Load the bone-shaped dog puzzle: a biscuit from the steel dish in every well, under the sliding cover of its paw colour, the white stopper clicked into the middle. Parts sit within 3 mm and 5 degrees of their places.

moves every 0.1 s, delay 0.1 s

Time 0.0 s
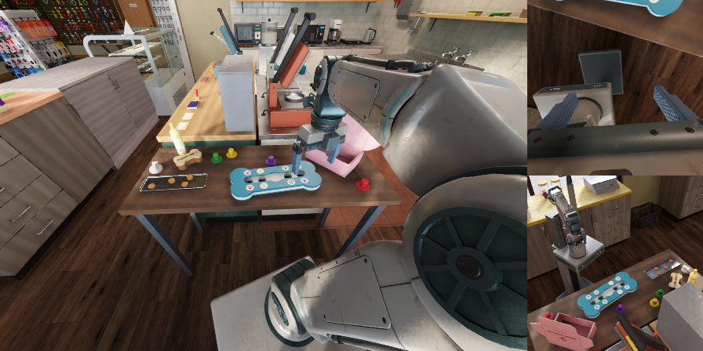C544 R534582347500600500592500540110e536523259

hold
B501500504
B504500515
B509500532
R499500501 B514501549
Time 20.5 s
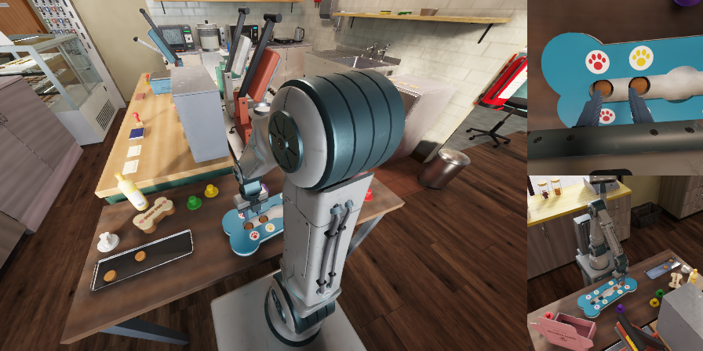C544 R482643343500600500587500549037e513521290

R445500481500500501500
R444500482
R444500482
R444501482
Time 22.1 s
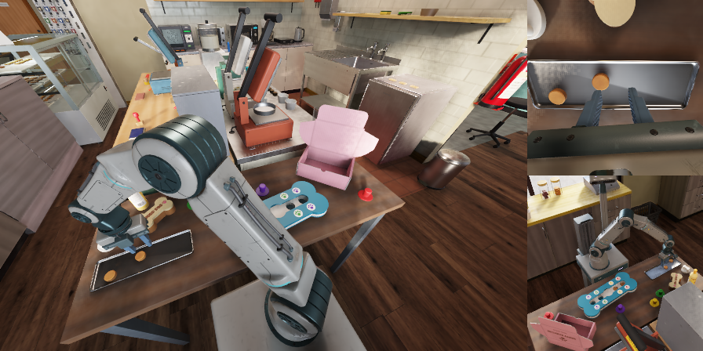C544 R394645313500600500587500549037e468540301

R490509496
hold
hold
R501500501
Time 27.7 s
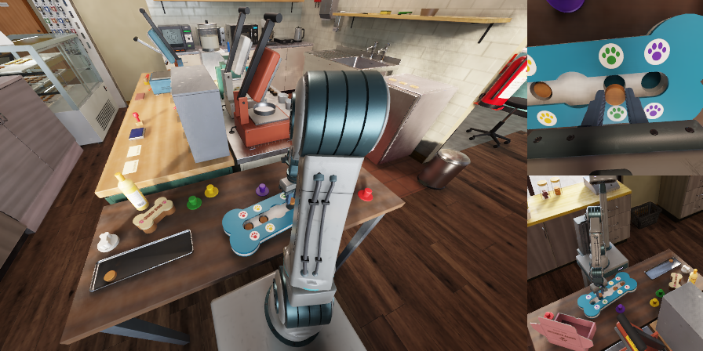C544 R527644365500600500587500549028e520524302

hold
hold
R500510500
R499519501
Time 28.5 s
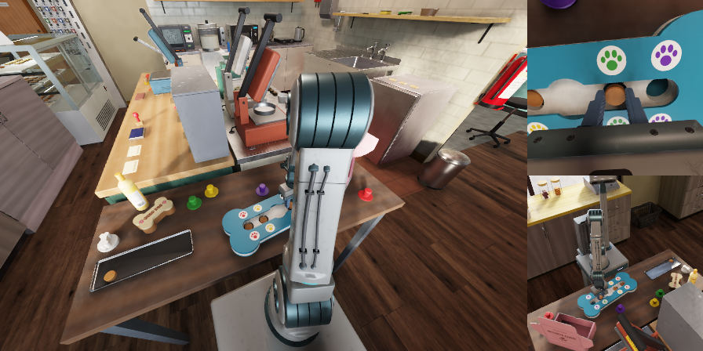C544 R527652365500600500587500549028e519526309

hold
hold
hold
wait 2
R496486498
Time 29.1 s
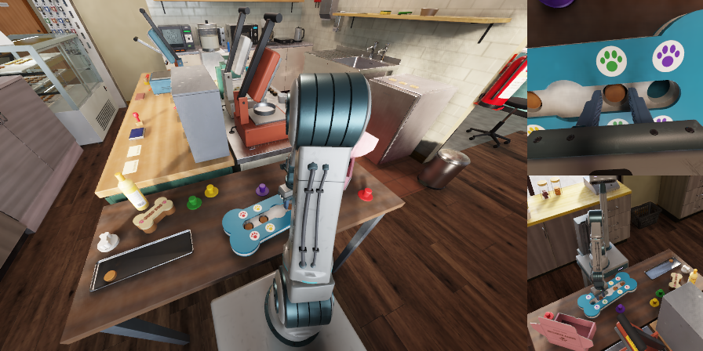C544 R527653365500600500587500549037e519526310

R490473496
R475473488
R460483482
R450492479
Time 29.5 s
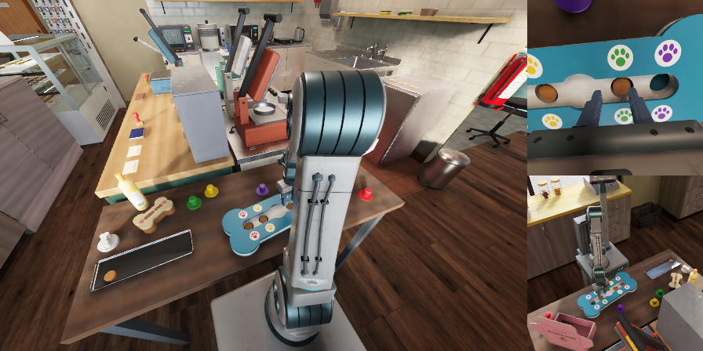C544 R520644362500600500587500549037e518523298

R448497477
R449500477
R449500477
R448500477
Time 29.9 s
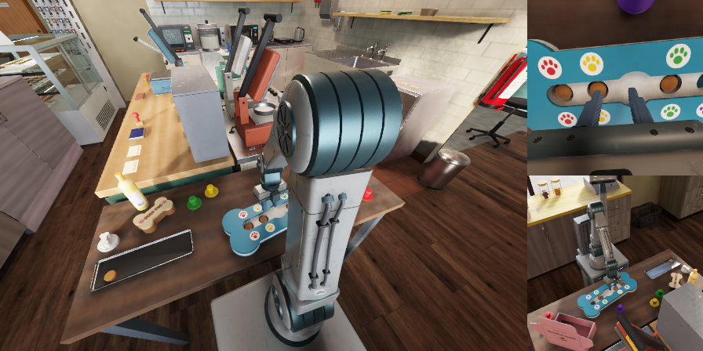C544 R499643352500600500587500549037e515521292

R448500477
R448500478
R448500478
R448500477
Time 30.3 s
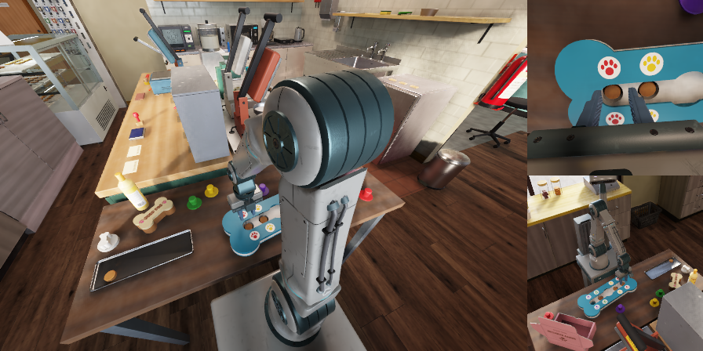C544 R477643343500600500587500549037e511522291

R449500477
R449500477
R449500477
R448500477
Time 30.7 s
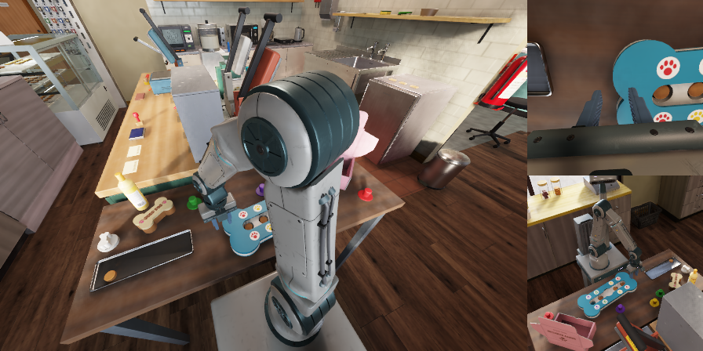C544 R456643333500600500587500549037e504523293

R448500478
R448500478
R448500478
R448500477
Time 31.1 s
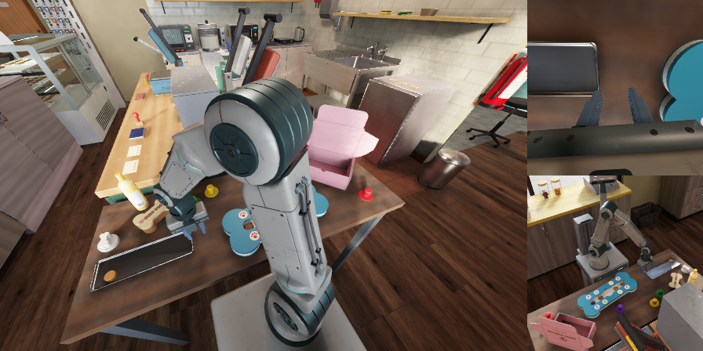C544 R435643323500600500587500549037e494526297

R449500477
R449500477
R449500478
R448500478
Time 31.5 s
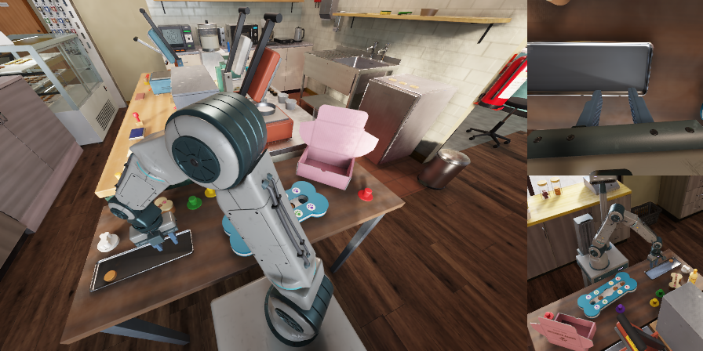C544 R414643313500600500587500549037e480531298

R448501478
R448501477
R449501477
R451502478
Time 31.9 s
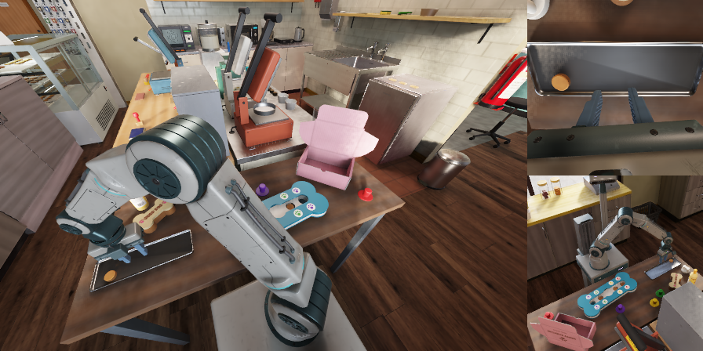C544 R392643304500600499587500549037e466540297

R456506481
R467510486
R479512491
R491508495
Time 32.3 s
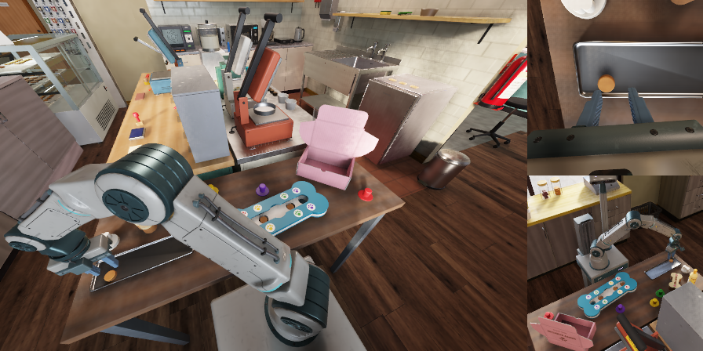C544 R376646297500600499587500549037e455549295

R497503498
hold
hold
R501509501
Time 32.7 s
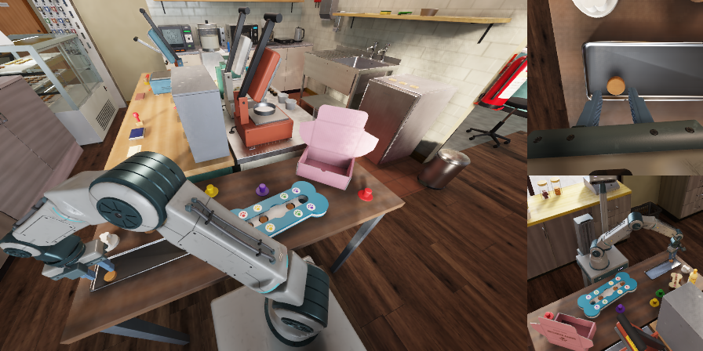C544 R375647296500600499587501549037e454550295

R501517501
R501519500
R500514500
R501509500
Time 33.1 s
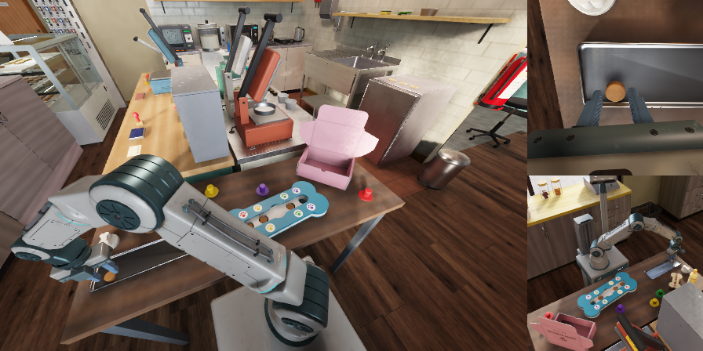C544 R375654296500600499587501549037e452552296

R500506500
hold
hold
R501499501501500500497
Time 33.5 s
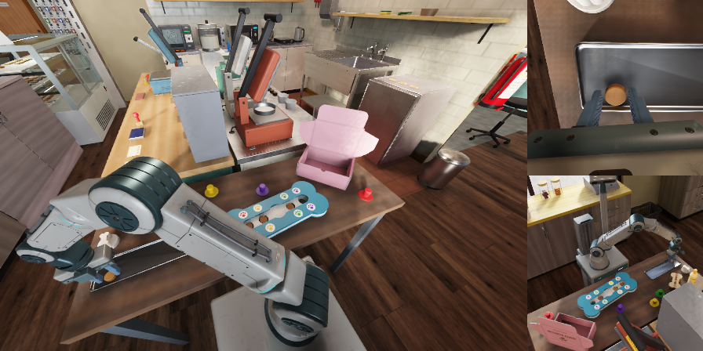C544 R375656296500600499587501549037e451552296

hold
hold
R500500500500500500497
hold
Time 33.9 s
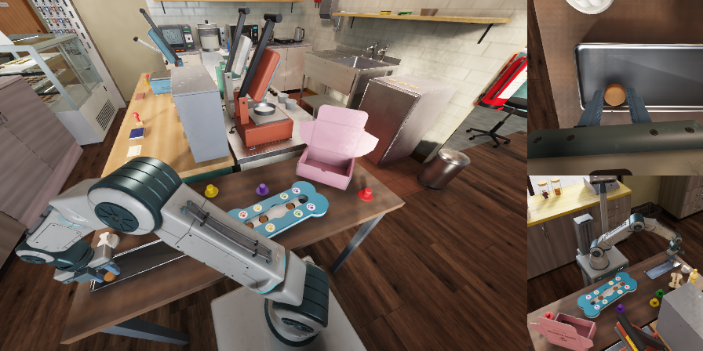C544 R375655296500600500587500549031e451552295

R500500499500500500497
hold
R500500500500500500497
hold
hold
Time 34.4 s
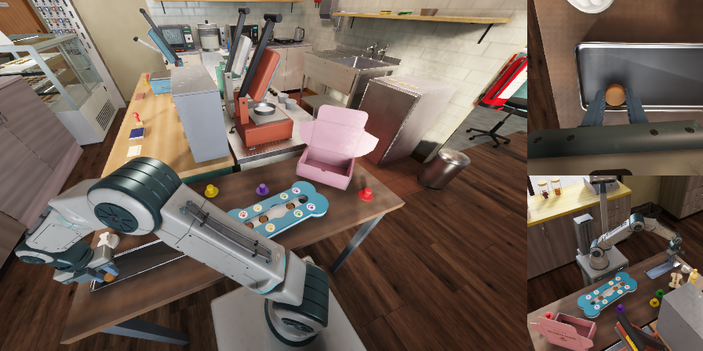C544 R375655296500600500587500549028e451552295

R501498500
R502486500
R505472502
R518464508
R534467515
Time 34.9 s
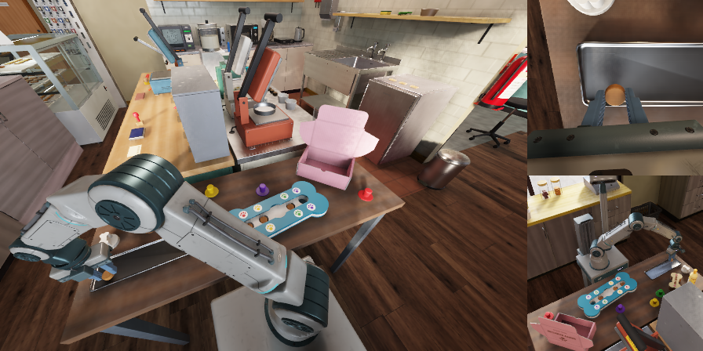C544 R376648296500600500587500549028e457547295

R546479521
R552491523
R554498525
R554499525
